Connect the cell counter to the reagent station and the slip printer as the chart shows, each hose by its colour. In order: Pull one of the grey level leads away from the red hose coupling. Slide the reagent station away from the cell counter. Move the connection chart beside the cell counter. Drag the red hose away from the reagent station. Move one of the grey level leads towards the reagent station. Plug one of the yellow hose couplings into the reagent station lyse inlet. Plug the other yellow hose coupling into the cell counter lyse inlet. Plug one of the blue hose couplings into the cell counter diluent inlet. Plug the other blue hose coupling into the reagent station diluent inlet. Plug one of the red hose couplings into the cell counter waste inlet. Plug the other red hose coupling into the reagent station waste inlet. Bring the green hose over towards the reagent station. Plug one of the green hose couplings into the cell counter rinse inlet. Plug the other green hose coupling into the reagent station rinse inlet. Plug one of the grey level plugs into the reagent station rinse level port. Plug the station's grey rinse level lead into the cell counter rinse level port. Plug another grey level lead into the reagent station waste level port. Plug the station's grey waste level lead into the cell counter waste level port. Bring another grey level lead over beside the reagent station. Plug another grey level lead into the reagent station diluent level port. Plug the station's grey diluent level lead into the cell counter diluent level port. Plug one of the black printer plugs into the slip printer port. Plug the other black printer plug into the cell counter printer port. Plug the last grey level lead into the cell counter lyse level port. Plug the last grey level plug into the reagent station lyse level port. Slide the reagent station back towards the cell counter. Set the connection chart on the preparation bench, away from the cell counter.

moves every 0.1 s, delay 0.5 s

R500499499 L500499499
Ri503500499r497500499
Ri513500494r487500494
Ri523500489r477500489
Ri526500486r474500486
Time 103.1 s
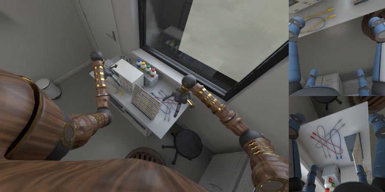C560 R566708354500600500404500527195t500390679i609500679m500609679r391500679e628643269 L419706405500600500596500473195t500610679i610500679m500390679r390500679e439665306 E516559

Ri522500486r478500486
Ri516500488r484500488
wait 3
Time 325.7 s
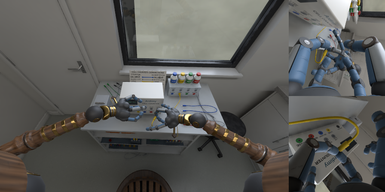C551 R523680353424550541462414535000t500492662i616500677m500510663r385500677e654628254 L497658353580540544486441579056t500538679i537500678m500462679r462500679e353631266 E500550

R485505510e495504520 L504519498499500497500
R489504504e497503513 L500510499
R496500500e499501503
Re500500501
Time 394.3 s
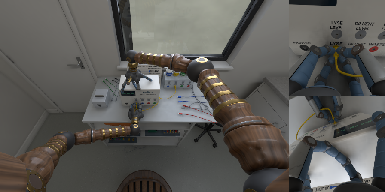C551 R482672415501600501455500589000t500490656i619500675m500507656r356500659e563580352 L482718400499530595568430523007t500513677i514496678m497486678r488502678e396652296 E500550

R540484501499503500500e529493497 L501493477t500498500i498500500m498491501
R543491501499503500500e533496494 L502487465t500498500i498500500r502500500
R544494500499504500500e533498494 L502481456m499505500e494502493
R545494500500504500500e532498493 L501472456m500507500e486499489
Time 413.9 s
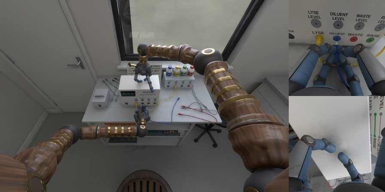C551 R497669428498600500587502550013t500484663i645500659m500517662r354500657e566572352 L496718391501541591565431531010t500515678i516500679m501485678r486500679e402649304 E500550

R501514498t500508495i496500504m500487492r507500506 L500501506t500492496i488500494m499510495r513500493
R501516498t500513492i493500506m500481486r508500506 L500500506
Ri491500507r508500506 Li487500493m500511494
Rt500505499i492500506m500490494r508500506 Li487501493m500512494r514500492
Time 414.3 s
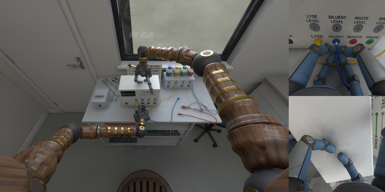C551 R497671429498600501587502549011t500485661i645500659m500516660r354500657e566574353 L496718394503536593568431524010t500515678i516500679m501485678r486500679e403649306 E500550

Rt500503500i492500505m500492496r508500505 L500500501t500491495i485501492m500513493r516500491
Rt500502501i492500505m500494498r508500505 Lm500514492
Rt500500503i492500505m500497500r508500505
Ri492500505m500498501r507500504 L500499503t500490495
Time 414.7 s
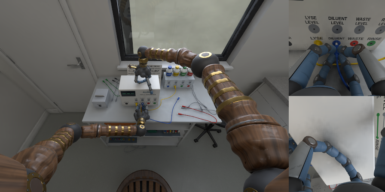C551 R496673429498600501587502549000t500492654i640500663m500507653r361500663e565575353 L496718397503536593568431524010t500515678i515499679m500485678r486500679e403649307 E500550

Rt500499504i492500504m500499502r507500504 L500499505
Rr507500504 L500499506
Ri496500502m500500502r506500503 L499499507
Rt500498504i495500502r506500503 L499499507
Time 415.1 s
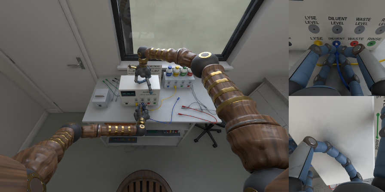C551 R496673429498600501587502549000t500492654i629500670m500507654r370500669e565575353 L496718397503536593568431524009t500515678i515499679m500485678r486500679e403649307 E500550

Rm500501503r505500503
hold
Rm500500502
Rt500499504
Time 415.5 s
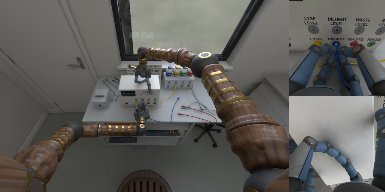C551 R496673429498600501587502549000t500492654i620500675m500507654r378500674e565575354 L496718398503536593568431524009t500514679i515499678m500485678r486500679e403648308 E500550

hold
Rm500499502 Lt500487492i480501488m500518489r522500487
Lt500477484i467501476m500532477r535500474
Lt500468475i455501461m500544462r547500459
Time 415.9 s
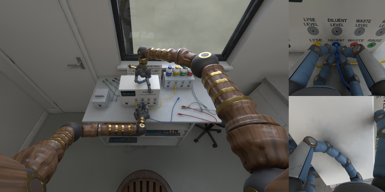C551 R496673429498600501587502549000t500492654i618500676m500507654r383500677e565575353 L496718399503536593568431524009t500514679i515499679m500485678r486500679e403648308 E500550

Rm500500502 L499500507i455501461
L498500511r547500459
L497500514
L497500517
Rm500501503 L497500516
Rt500498505
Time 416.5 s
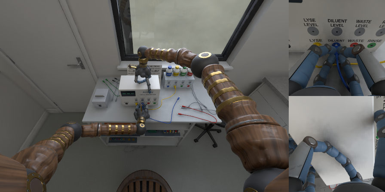C551 R496673429498600501587502549000t500492654i618500676m500507654r384500677e565575353 L496718399503536593568431524007t500513677i514498677m500486677r487500679e404648308 E500550

hold
hold
L498500508
L498500505
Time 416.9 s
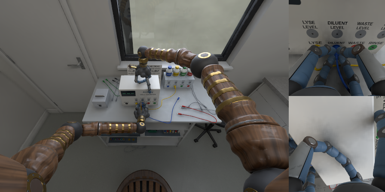C550 R496673430498600501587502549000t500492654i618500676m500507654r384500677e564576354 L496718402503536593568431524006t500511676i513496677m499485677r487499679e404648309 E500550

Rt500497505m500502504 L499500502
L499500499
L500500496
Rm500501503 L500500493e499505495
Rt500499504 Le499505495
Rm500500502
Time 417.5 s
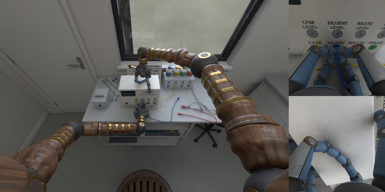C551 R496673429498600500587502549000t500492654i618500676m500507654r384500677e564575354 L496718401503536593568431524007t500512676i513496677m499485678r487499679e404648309 E500550

Rm500499502
hold
R502510499t500499503m500500502 Lt500470478i457503463m501543463r546500460
R502500499t500496505i505500498m500503504r492500496 Lt500482486i470503476m501530476r532500473
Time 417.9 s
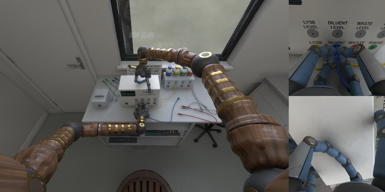C551 R496673429498600500587502549000t500492654i618500676m500507654r384500677e565575353 L496717400503535594568431524007t500512677i513497677m499486677r487500679e403648307 E500550

R502486498500499499500t500491507i518500490m500510507r481500490e496492502 Lt500506497i500503494m501501494r502500492
R503468497500495499500t500487507i523500485m500514507r477500486e502482501 Lt500523502i522503501m501479501r479500500
R504454494500490500500i520500486m500513505r479500486e508475500 L501498493t500525502i526502502m501474502r474499501
R512456490500486500500i513500489m500508503r488500490 L501496493t500522504i526501505m501471505r473499504
R519466487500483500500r491500492 L501497495t500508501i512500502m500477503r487500502
R526483486500482500500i504500497r495500496 L501496487t500500501i502500501m499483503r497500501
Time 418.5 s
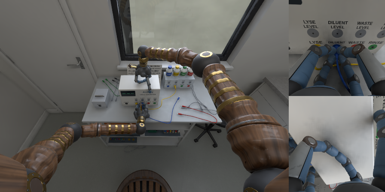C551 R497671428498600500587501549002t500488659i624500673m500510657r377500674e566573352 L495717399503535594568431524008t500515676i514498677m499486676r486501678e403648306 E500550

R529495485500482500500r495500496 L501493476t500498500i498500500m498486502r502500500
R528503484499482500500r495500496e528500494 L501487463
R526506484499482500500e524499494 L500480454m497494502
R524507484500482499500 L501471454m498502501
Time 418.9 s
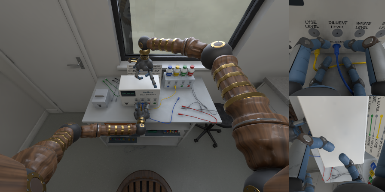C551 R501654425499600501575501566024t500478663i644500659m500522662r359500662e575562352 L496716398503535593568431524057t500540679i540500679m502464677r460500679e403648306 E500550

R524507484500483499500 L503464460501499499500m500509500
R524509485499483500500 L511461467500499498500m501511499
R524510487499482500500 L520460473500500496500
R523511487500482500500 L527460476500500494500e512509498
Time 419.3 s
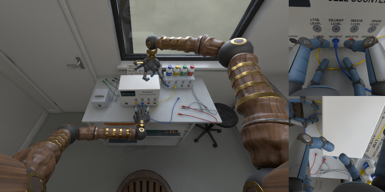C551 R513653419498600500554500584024t500478663i646500657m500522662r355500658e589559348 L496710383503536593568431524067t500538679i538500679m500451679r462500679e397649302 E500550

R522510486500483500500e518504493 L531460477500500492500e516512496
R521510486500483500500e516503493 L532461478500501491500e519512496
R521510486500482499500 L530464479500501491500
R522512486500482499500 L525472483500501493500
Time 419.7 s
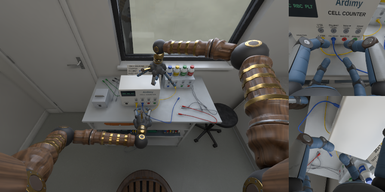C551 R524657413499600500529500596024t500478663i646500657m500522662r354500657e601561346 L501694368505536593565428525058t500538679i538500679m500461679r462500679e396649301 E500550

R521512487500482500500 L517480488500500496500
R521513487500483500500 L509489494501500498500
R521514486500483500500e516507491
R522516486500482499500e515506491
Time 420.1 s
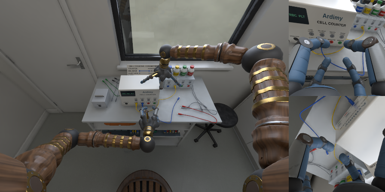C551 R533662408499600500502500600024t500478663i646500657m500522662r354500657e610562342 L514678359510537592556421525056t500538679i538500679m500462679r462500679e403654299 E500550

R521517486500482499500e514508491
R520521487500483500500e512511492
R519525487500483500500
R518531488500482500500
